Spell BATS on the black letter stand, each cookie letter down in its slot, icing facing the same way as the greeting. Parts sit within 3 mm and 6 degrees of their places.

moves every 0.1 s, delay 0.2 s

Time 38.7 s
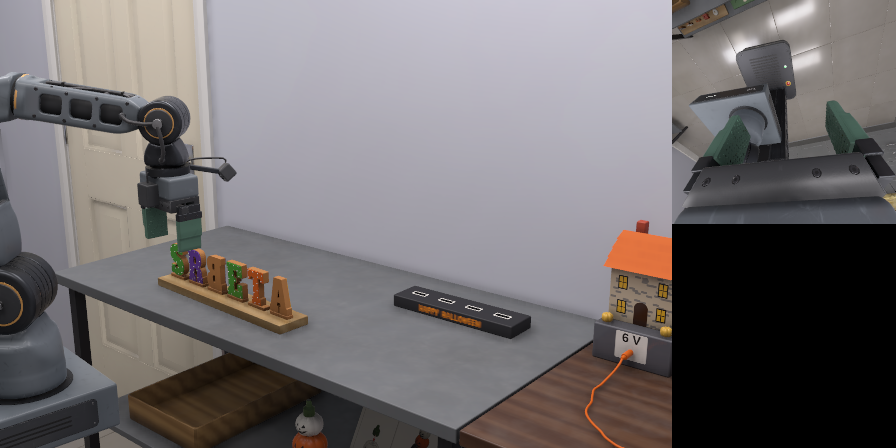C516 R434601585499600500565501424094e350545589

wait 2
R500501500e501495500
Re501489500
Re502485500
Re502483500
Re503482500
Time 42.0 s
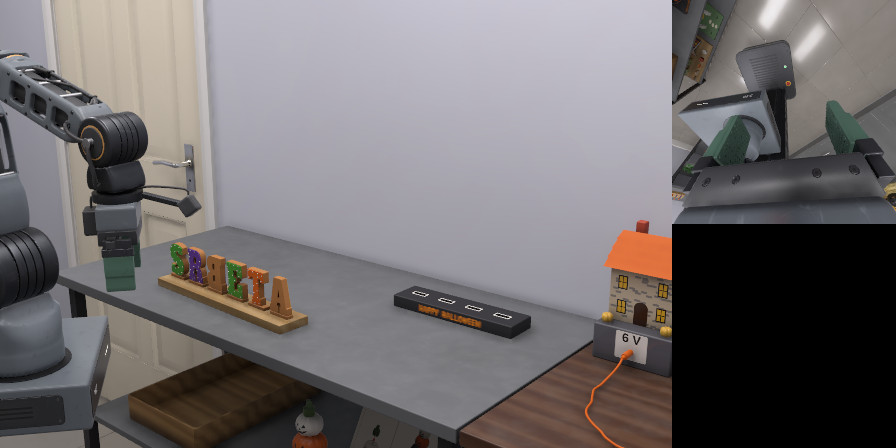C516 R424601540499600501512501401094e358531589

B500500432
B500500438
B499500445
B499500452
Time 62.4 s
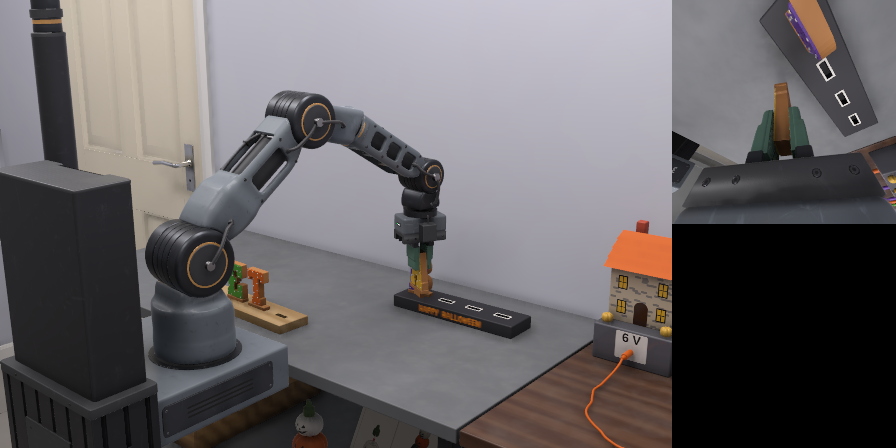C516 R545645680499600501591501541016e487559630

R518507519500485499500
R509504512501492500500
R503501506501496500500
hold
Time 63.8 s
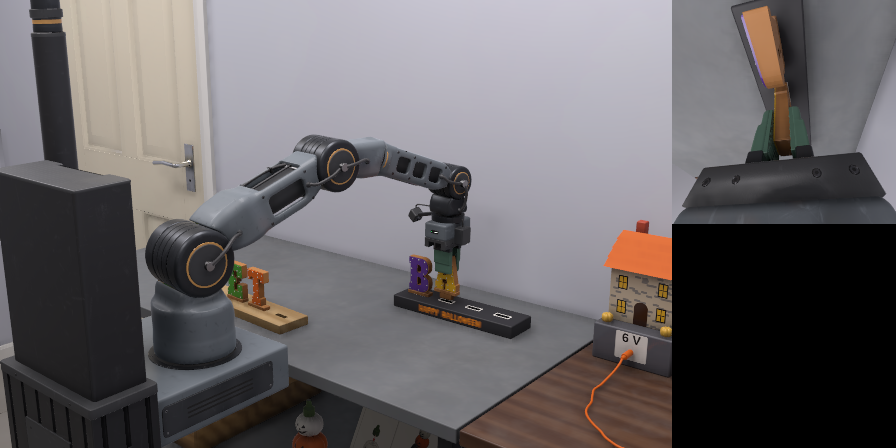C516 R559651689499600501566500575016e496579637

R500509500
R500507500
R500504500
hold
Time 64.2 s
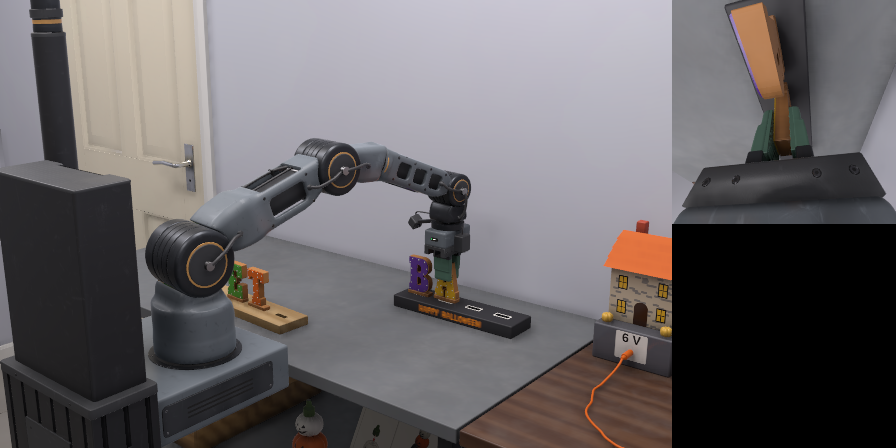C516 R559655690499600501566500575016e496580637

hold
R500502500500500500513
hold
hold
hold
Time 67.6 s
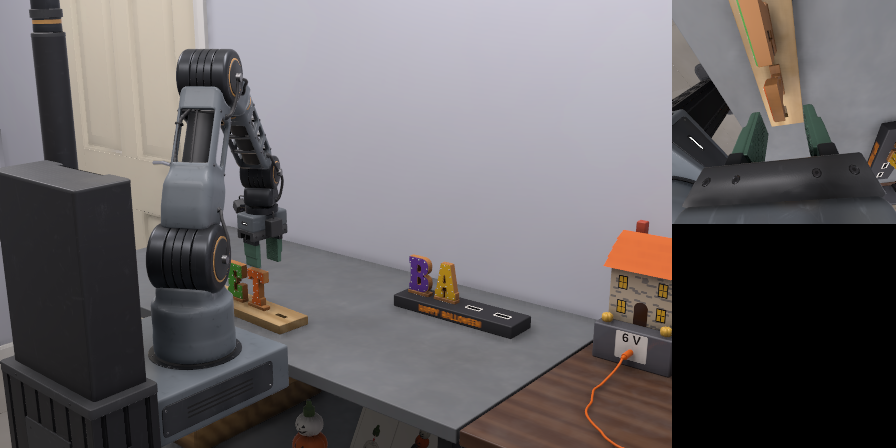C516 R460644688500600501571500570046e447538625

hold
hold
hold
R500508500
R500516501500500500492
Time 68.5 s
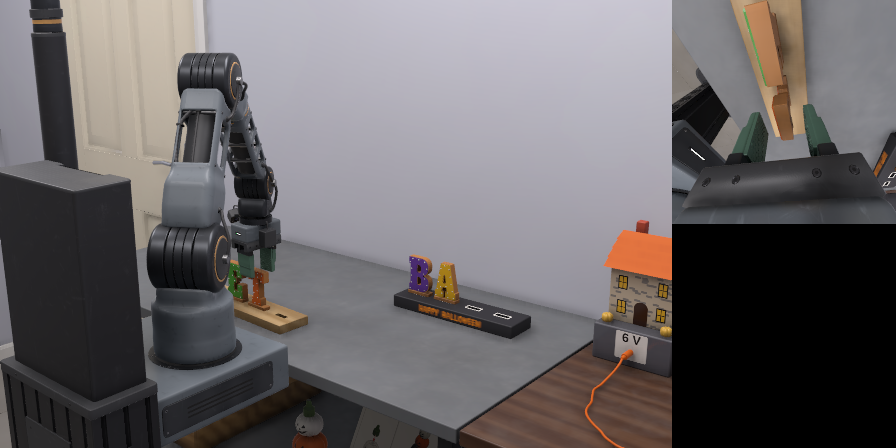C516 R457649689499600501571500570046e447540629

R500508500
hold
R500501500
hold
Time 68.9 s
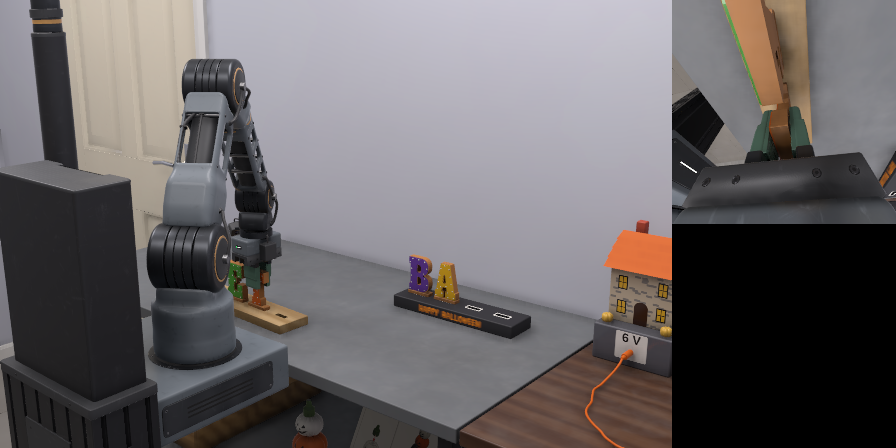C516 R457657689499600500571500570017e448543633

hold
R500494500
R500485500
R503477502
R507476507
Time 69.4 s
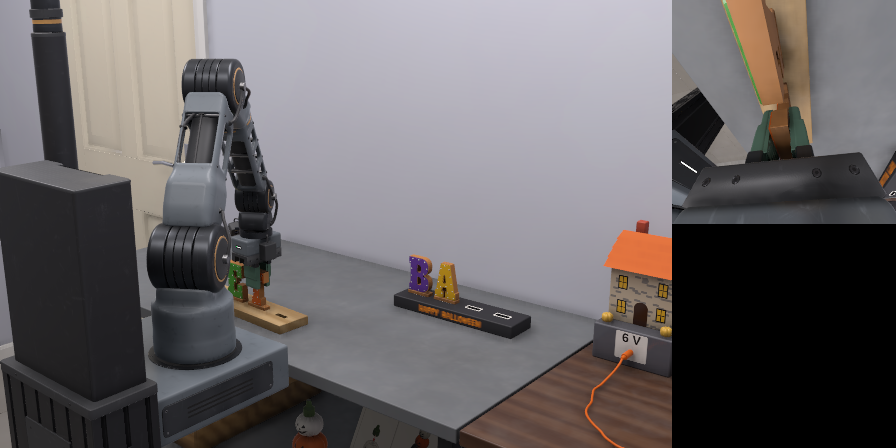C516 R457656689499600501571500570016e448542632

R516483514
R526490518
R539496511
R549498500500499499500
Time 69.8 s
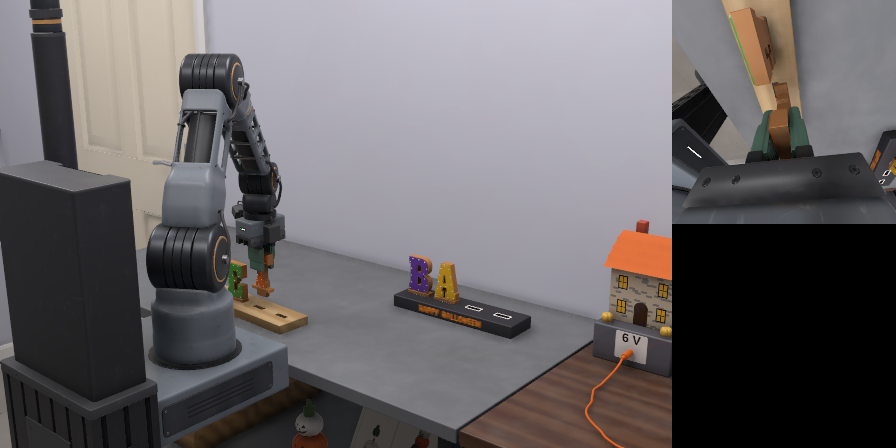C516 R461647692499600501571500570016e448541629

R556498489
R559499483500499500500
R561499481500499500500
R562499480500499499500
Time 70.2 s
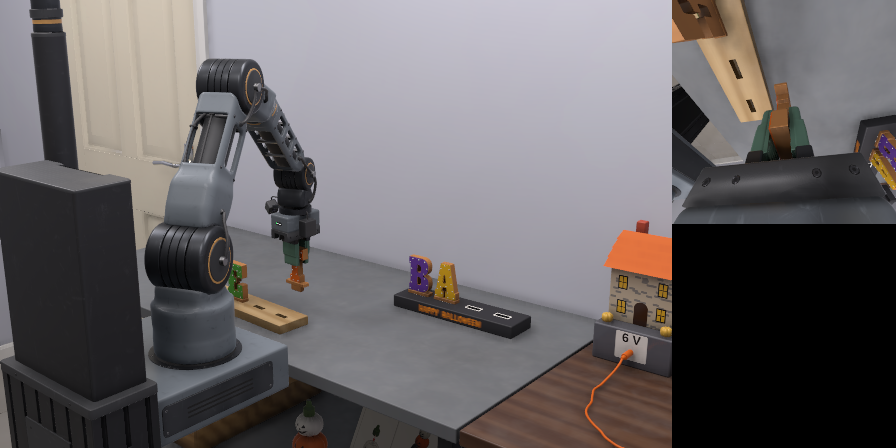C516 R481646693499600500570500571016e456543631

R561499481500499499500
R561499481500499499500
R561499481499499499500
R561498481
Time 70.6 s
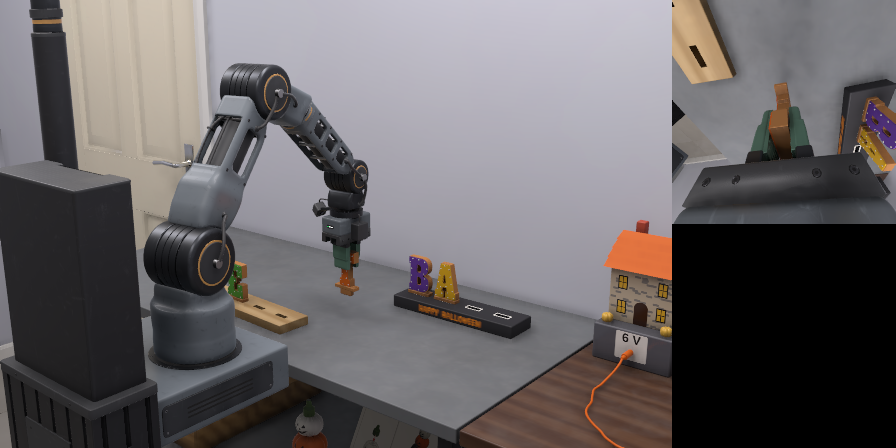C516 R508645684499600501569500572016e468545628

R561499481500499499500
R561499481
R560499482500499500500
R557500485
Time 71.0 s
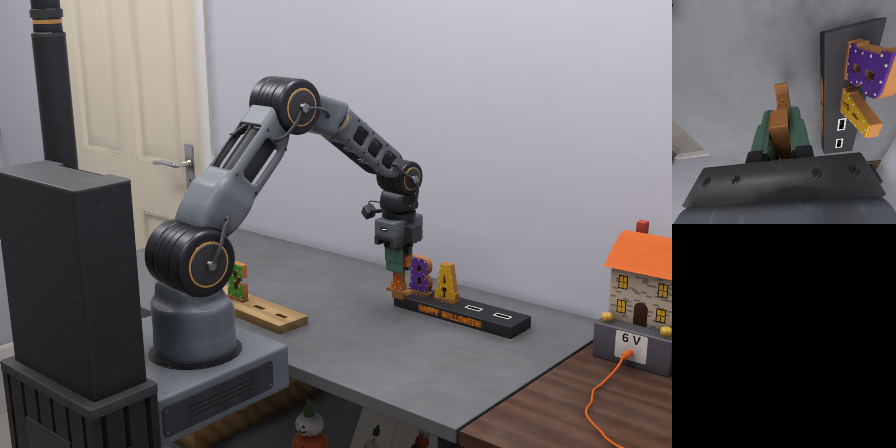C516 R535645675499600501568500573016e481552626

R549502495500499499500
R541505507
R532508518
R525509522
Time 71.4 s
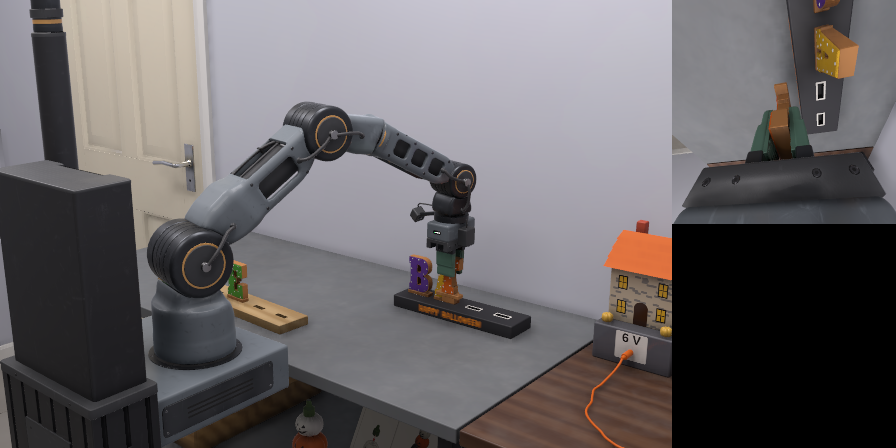C516 R560645669498600501567501574016e494564626

R515506518
R508504510
R503501505
hold
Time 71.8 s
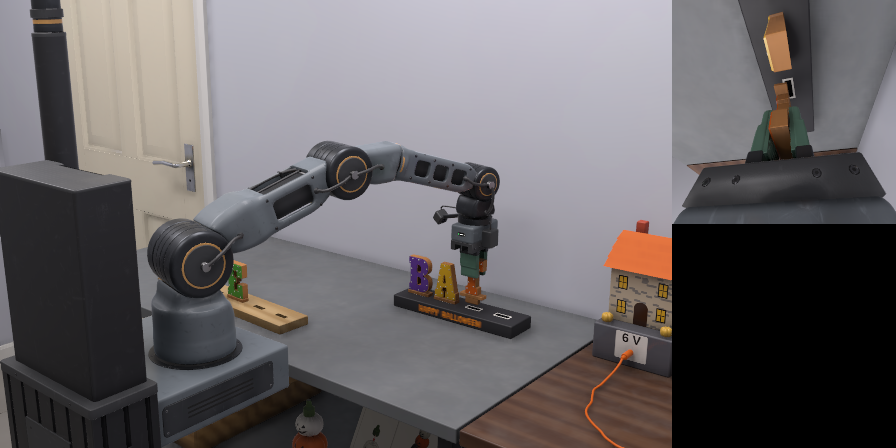C516 R571648677499600500567501574016e502582631

hold
hold
hold
hold
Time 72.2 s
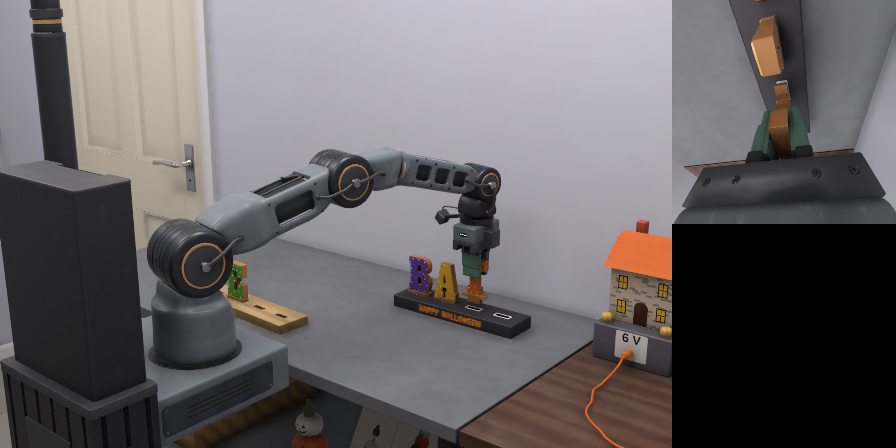C516 R572648678499600501567500574016e503585632

hold
R500504500
R499508500500499500500
R499509501
R500508501
R500509500
R500509499
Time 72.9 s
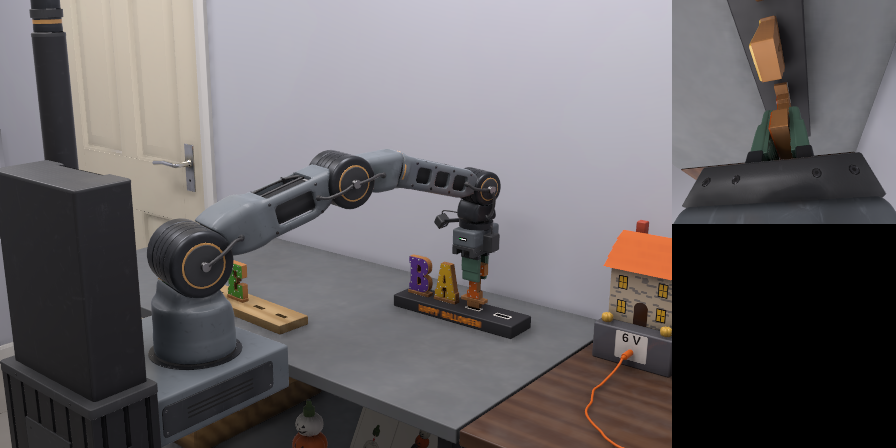C516 R572651678499600501566500575016e503585632

R500507500
R500504500
R500502500
hold
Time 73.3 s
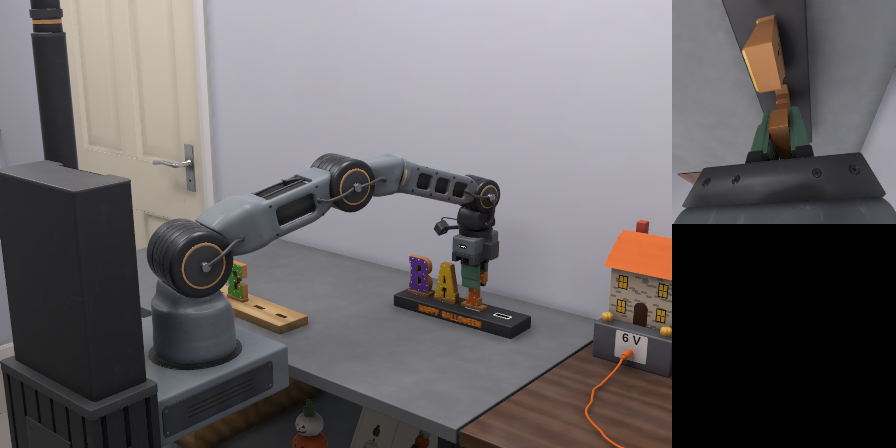C516 R572655678499600501566500575016e503587632

hold
R500502500499500500513
R500501500
hold
hold
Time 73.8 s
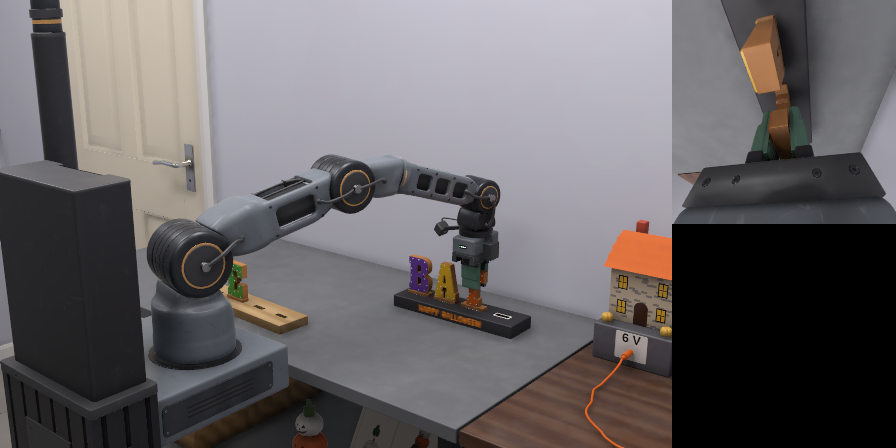C516 R572655678499600500566500575016e503587632

hold
hold
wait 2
R500493500500500500517
R500484500
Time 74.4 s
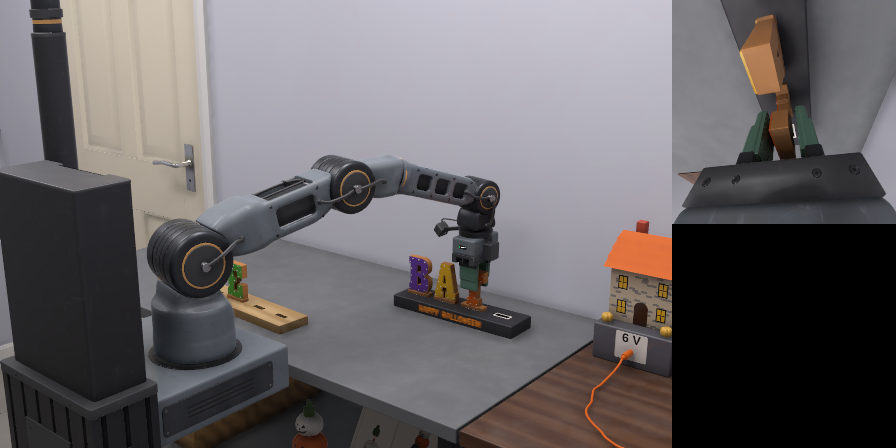C516 R572655678499600500566501575029e503588632

R498474500
R494469501
R486474505
R475484509500501500500
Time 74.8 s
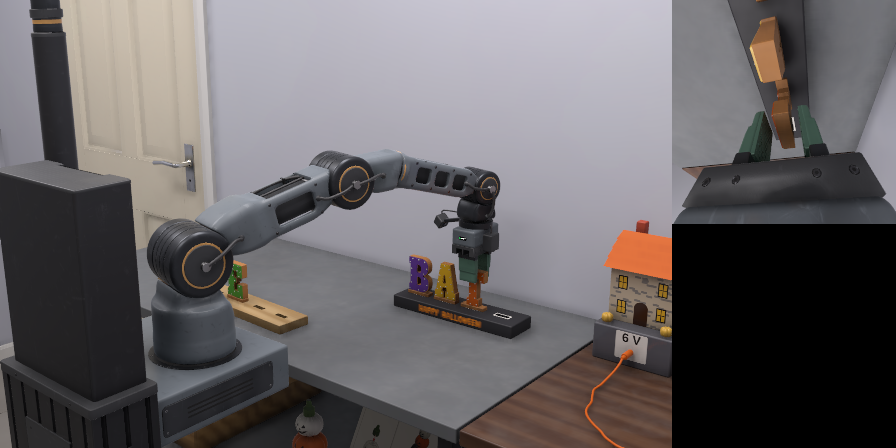C516 R572649678499600500566500575039e502584632

R462493514499501499500
R451497518
R446499520499500499500
R445500520
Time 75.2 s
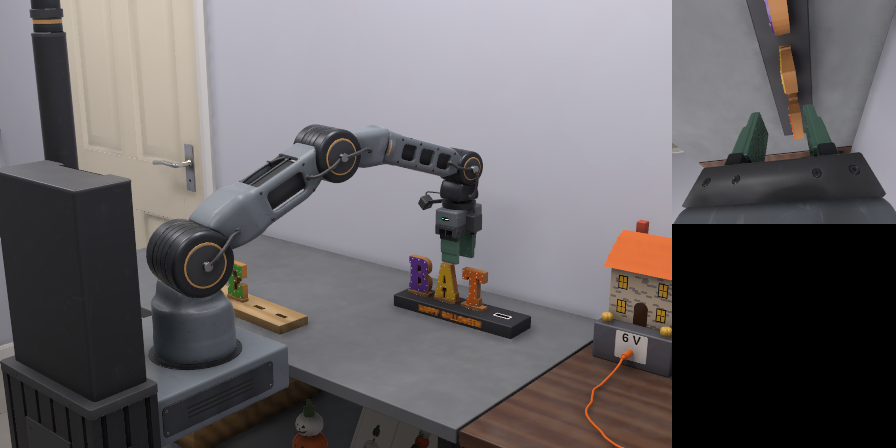C516 R561641682500600500567500574046e495571632

R444500521499501499500
R444500521
R444500521
R444500520499501500500
